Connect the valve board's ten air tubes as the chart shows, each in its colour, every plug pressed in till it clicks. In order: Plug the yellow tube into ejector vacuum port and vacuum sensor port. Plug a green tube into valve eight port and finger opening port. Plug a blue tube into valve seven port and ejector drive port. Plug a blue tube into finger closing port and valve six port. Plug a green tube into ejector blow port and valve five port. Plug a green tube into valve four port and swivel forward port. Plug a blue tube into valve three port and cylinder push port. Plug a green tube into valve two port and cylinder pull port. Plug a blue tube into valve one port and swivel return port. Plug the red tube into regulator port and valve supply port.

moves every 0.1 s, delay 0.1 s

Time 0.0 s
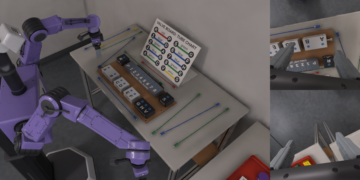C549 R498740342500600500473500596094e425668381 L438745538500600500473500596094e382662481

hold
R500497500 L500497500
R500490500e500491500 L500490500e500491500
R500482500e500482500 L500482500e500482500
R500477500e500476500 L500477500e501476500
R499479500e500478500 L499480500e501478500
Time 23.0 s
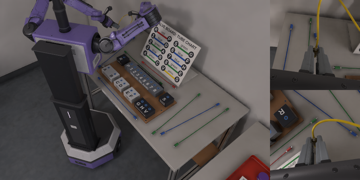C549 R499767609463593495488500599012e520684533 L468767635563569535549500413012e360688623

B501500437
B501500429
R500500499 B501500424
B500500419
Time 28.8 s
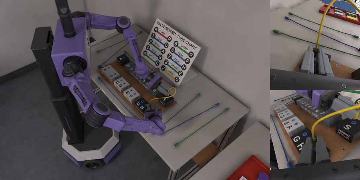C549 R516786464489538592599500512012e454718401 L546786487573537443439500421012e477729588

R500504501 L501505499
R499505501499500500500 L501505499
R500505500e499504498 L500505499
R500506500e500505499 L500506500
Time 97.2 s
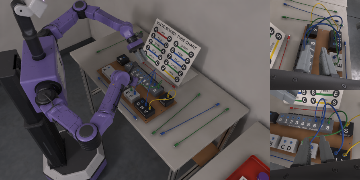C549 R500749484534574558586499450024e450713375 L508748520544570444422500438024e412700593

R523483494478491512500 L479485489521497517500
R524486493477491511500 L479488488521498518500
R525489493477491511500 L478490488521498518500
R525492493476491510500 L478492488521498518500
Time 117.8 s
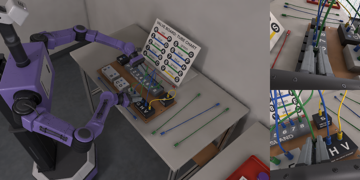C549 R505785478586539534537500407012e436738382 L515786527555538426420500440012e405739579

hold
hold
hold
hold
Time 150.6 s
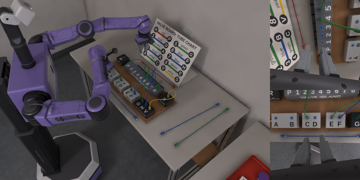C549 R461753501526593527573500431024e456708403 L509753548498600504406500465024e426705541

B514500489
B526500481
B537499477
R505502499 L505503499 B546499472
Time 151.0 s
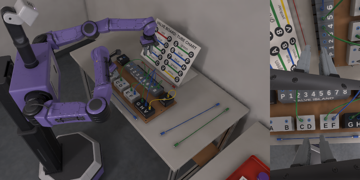C549 R472753496528593526568500427024e461708398 L522753539499600504404500471024e440705538

B554499465
B561499460
L500500498 B567499453
R501500498 B570498447
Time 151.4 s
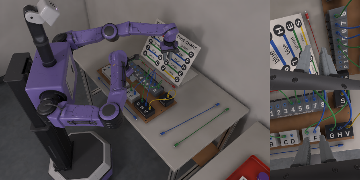C549 R498753485531593522559500419024e475708389 L554753522499600504402500483024e472705530

B572498444
B572498443
B570498445
B566498446
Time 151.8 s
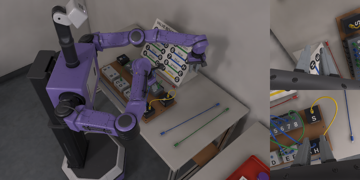C549 R529754466533593517546500411024e491708375 L589754494499600504400499498024e509705516

B561498450
B554499455
B545499462
B535500470
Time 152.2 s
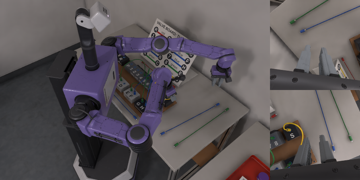C549 R550754448535593513535500406024e501708363 L613754469500600504401499510024e536705500

B525500478
L498497502 B514500487
R498499503 L498498503
R498499502
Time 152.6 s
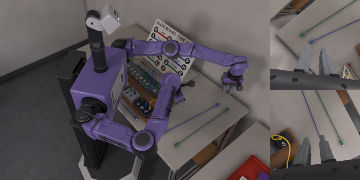C549 R556754442536593512531500405024e503708358 L620754460500600504401499514024e544705494

hold
hold
hold
hold
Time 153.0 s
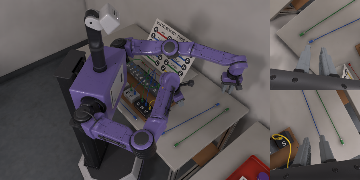C549 R555753442536593511531500405024e503708358 L620754460500600504401500514024e544705494

hold
hold
R495500498499499504500 L500500503502505500500
R492501494497498508500 L502501506504510499500
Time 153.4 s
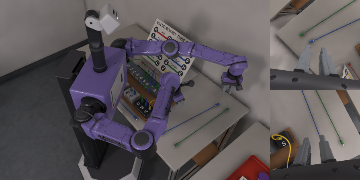C549 R555753442535593511531500405024e503708358 L619753460500600504401500515024e544705494

R488501491496497513500 L503502510506516499500
R484502488494496516500 L503502512508520498500
R481502488493495519500 L503502514508523497500
R480504487492495520500 L503503515509525496500
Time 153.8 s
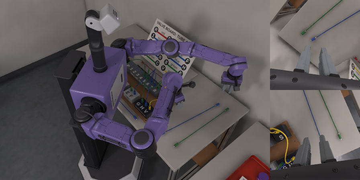C549 R551754439522597508534500406024e503706359 L620754463503599511405500532024e544703496

R480505487492495520500 L504505516509525496500
R480507486492495520500 L504507516509525495500
R480509486492495520500 L505509516509525495500
R480512486491494520500 L504511516508525494500
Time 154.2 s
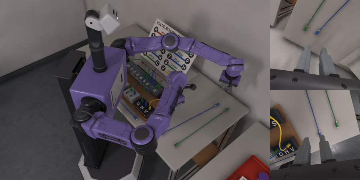C549 R545756435501600500539500408024e504703361 L622756468512598518417500555024e544698503

R480515486491495520500 L504515516507525494500
R480520486491495520500 L504520516507525493500
R480530486491495519500 L504530515506525493500
R481541487491495518500 L504541514506524493500
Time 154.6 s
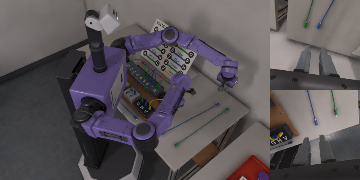C549 R539761431481598491544500410024e505703365 L623761473523595520433500575024e544696512

R485555489492496515500 L503555511505520494500
R489564492494497511500 L502564508503515496500
R492567494495498508500 L501567506502511497500
R494563496497498505500 L501563504501507498500
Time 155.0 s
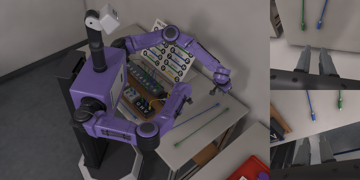C549 R536778428468593483547500412024e508710368 L624778476532593519448500585024e546701517

R496553497 L500553503501505498500
R497542498499499502500 L499542501
R498527499 L499527501
hold
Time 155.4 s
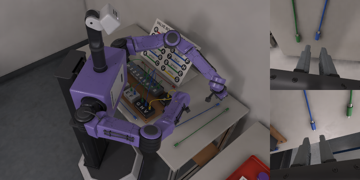C549 R534792427465592481548500412024e510717370 L624792477534592519452500588024e548708517

hold
hold
hold
hold
R501509501 L499509500500501500500
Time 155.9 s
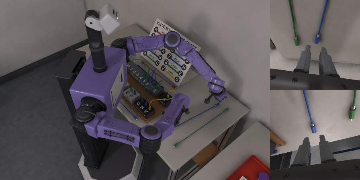C549 R534794427466592481548500412024e510718370 L624794477534592519452500588024e548709517

R501517502500499499500 L498517501500503500500
R501526502 L498526501
R501529502 L498529502500503500500
R501527501500499500500 L499527501
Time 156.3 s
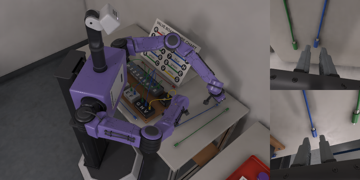C549 R535800428466592481549500413024e511722372 L624800477535592518454500589024e548712517

R501523501 L499523500
R500515500 L499515500
hold
hold
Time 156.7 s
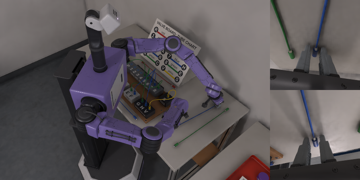C549 R535805428466592480549500413024e511725373 L623806477535592518455500589024e548715516

hold
R500501500
hold
R500501500500500500477 L500500500500500500477
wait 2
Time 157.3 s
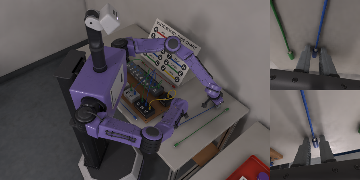C549 R535805428466592481549500413012e511725373 L623806477535592518455500589012e548715516

hold
R500499499 L501499500
R500490499 L500489500
R500477500 L500477500
R500460501501500499500 L500459500499499501500
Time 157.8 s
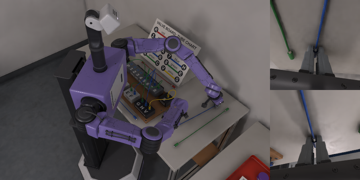C549 R535805428466592481549500413012e511724372 L623805477535592518455500589012e548714516

R500446502502500497500 L499445499499499502500
R501434502503500496500 L499433499498498503500
R502426503503500494500e491463484 L498426499498497504500
R502422504504500493500 L498422499498495505500
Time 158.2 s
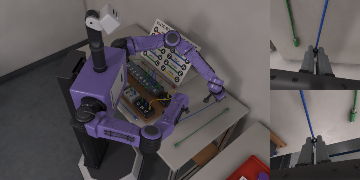C549 R535789429469594483549500413012e509714369 L623789477533593517454501589012e547704520

R503421505505500491500 L498421498497494507500
R504423508507500488500 L497422497496492509500
R506426511509501485500 L496426495494490511500
R508437515511501481500 L495436494492488512500
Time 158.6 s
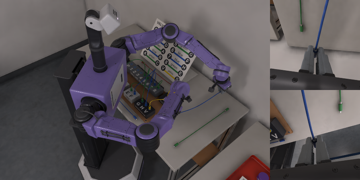C549 R536766430479597488549500413012e505703364 L623766477526595516448500586012e544695519

R510448518513501479500 L494448493490487514500
R512461520513500477500 L493461492489486514500
R513469521514500476500 L493470491488486514500
R513476522514500476500 L493478491488486514500
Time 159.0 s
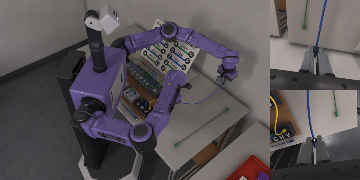C549 R539751435500600500549500413012e502700360 L621751475511599509437500578012e544694513

R513481522514501475500 L493482491487486513500
R513485522514501475500 L493486492487486513500
R513488522514501475500 L492489492486486512500
R513490523514500476500 L492491492486486512500
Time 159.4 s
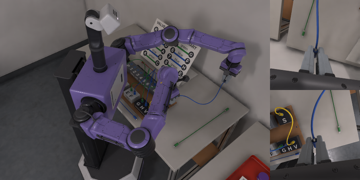C549 R543745442525596513548500412012e500702356 L619745472497600497427500568012e545697508

R513492523514500476500 L493493492486486511500
R513494523514500476500 L493494492485486511500
R512495523514500476500 L493496492485486510500
R511496521513500477500 L493497493486487509500
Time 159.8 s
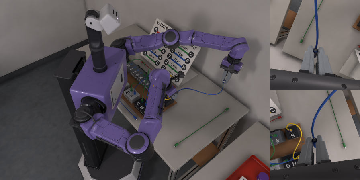C549 R547743448547584525548500412012e500707354 L617743470487597481418500557012e545700508

R510497518511500480500 L494498494488489508500
R506499513508500486500 L496498496491492505500
hold
R501500503
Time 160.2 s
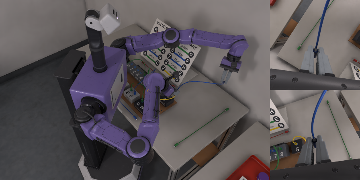C549 R550742453562571534547500412012e500711353 L615742468483593468412500547012e546700513

hold
hold
hold
B498500502
B490500509
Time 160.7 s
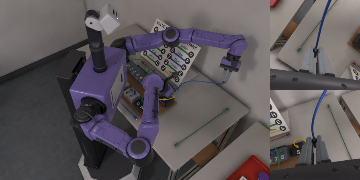C549 R551742454564569534547500412012e500711353 L615742468483593467411500546012e546700514

B478500519
L497498502 B465499531
R495497503 L495496504 B455498542
B445497551
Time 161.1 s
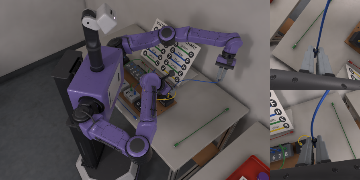C549 R542743462561569538552501415012e496711360 L606743479484593466409499542012e530700524

R498499503 L498498503 B438497555
B432496559
B429496562
B427495564
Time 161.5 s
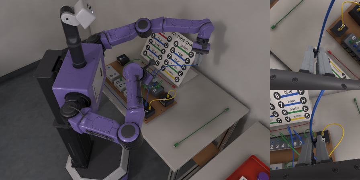C549 R516742483555569547565500424012e486711376 L576743510490593464404500527012e493700543

R498499500 L498499500 B427496562
B430496560
B436496554
B444497549
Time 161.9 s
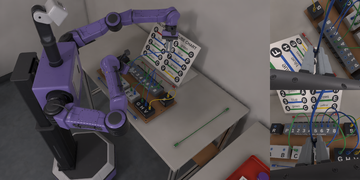C549 R482742501546569556577500436012e472711390 L537742538497593462401500510012e451700556

B452498539
B463498530
R503500498 L503501498 B474499522
B487499511
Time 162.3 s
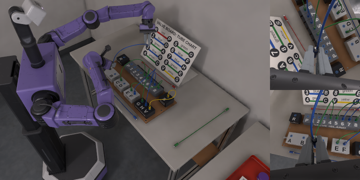C549 R460742509540569560583500445012e464711396 L510742552501593462400501499012e427700560

R504501499 L504502498
hold
hold
hold
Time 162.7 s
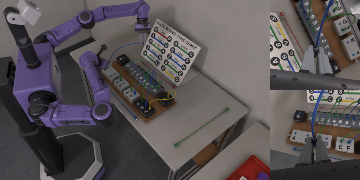C549 R459742509539569561584500445012e463711396 L509742552501593463400500498012e426700559

hold
hold
hold
hold
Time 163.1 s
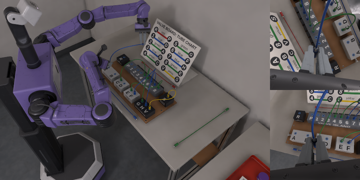C549 R458742509539569561584500446012e463711396 L508742552501593462400500498012e426700559

B500500500
hold
hold
hold
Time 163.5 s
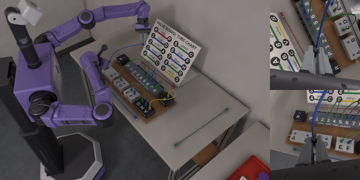C549 R459742509539569561584500446012e463711396 L509742552501593462400500498012e426700559

R500500504502500499500 L499500499496497500500
R499500508503501498500 L498500498492494499500
R498501514505502497500 L495501497487490499500
R496501517506502496500 L494501497483487498500
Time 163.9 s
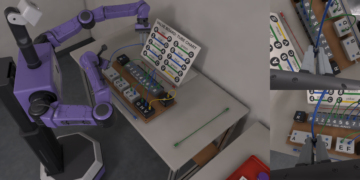C549 R459742510540568562584500445012e463711397 L508742552502591459400500495012e424700563

R496502520507502495500 L493502496481485497500
R496503520508502494500 L493502496480485496500
R497505520508502494500 L493504495480484496500
R497506521508502494500 L493505495479484495500
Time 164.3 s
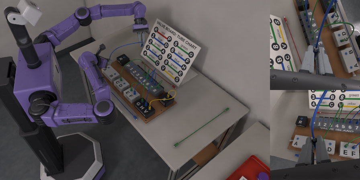C549 R458743516545561565583500444012e464713402 L506743551511582444402501481012e416702575

R496508521508503495500 L492508495479484494500
R496510521508503495500 L492510495480484493500
R496514521508503495500 L492513495480484492500
R496519520508502494500 L492517495481484492500
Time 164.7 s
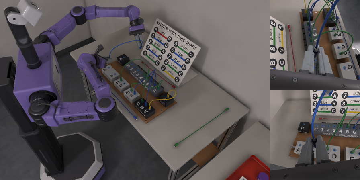C549 R457745522550553568581500441012e464715409 L504746550526569432406500465012e405709586

R496527520508502494500 L492525495481484491500
R496535520508502494500 L492534496482484491500
R497548518507502495500 L493548497484486491500
R498558515506502496500 L495559497487489493500
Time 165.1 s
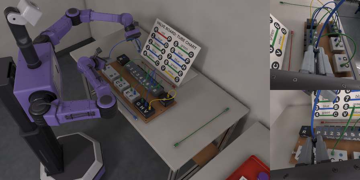C549 R456753528554545571579500439012e463721415 L502753548542552426413500450012e394718593

R500566513504501497500 L497567496490492494500
R502569512503500497500 L501569493493494495500
R507565514502500498500 L505565488495495497500
R509556517502500498500 L509557484497496497500e508536490
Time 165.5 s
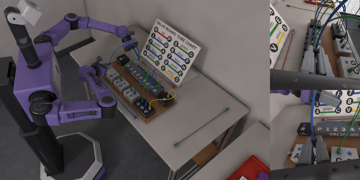C549 R456772533557540572578500438012e461733420 L502772547552541425418500443012e393728593

R512543519 L511543482e512534488
R512530518 L512531482499498499500
R510517513 L509517487
R506508507 L506509492
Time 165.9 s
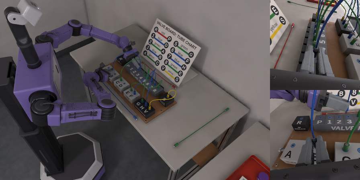C549 R460785538558538573578500438012e459740424 L505785542554538425419500441012e396737589

R503503503
hold
hold
hold
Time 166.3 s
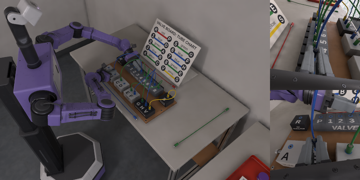C549 R461786539557538573579500438012e458741425 L506786540555538426420500440012e397738589

hold
R500501500 L499500501
R500502500 L499501501
R500504500 L499503501
R500505500 L499505500
R500506500 L500506500
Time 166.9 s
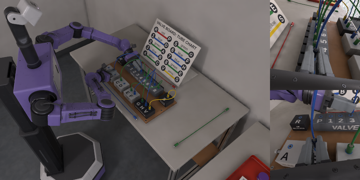C549 R461787539557538573578500438012e458741425 L506787541555538426420500441012e397738589

R500507500 L500507499
R500508500 L500509499
R500510500 L500511499e499510497
R500512500500500501500 L500513499500500500500
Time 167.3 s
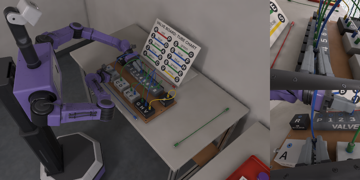C549 R461788539558537573578500438012e458742425 L506788541555537426420500440012e397739588

R500514500 L500516499
R500515500 L500518499
hold
R501514500 L500517499
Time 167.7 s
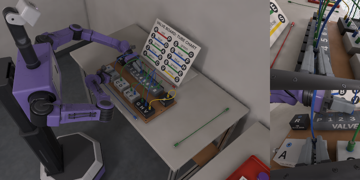C549 R460790539558535573578500438012e457744425 L506790541557536426420501440012e396742587

R501511501
hold
hold
R500506500 L500507500
R500502500 L499503500
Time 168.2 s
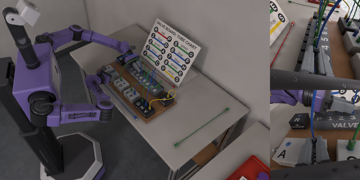C549 R460790539558535573578500438012e457744425 L506790541557535425420501440012e396742587

R500500500 L499500500
R500498500 L499498500
hold
hold
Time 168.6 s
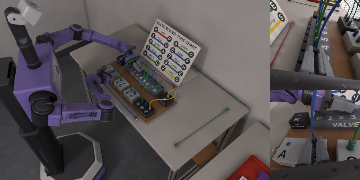C549 R461790539557537573578500438012e458743425 L506790541556537426420500440012e396741588

hold
hold
R500499500 L499499500
R500500500500500500512 L500500500500500500512
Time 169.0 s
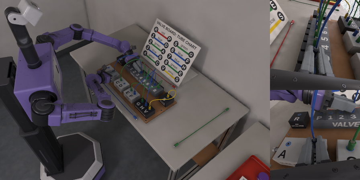C549 R461790539557538573579500438012e458743425 L506790541555538426420500440012e396741588

L500501500
hold
hold
R499501499 L499500501
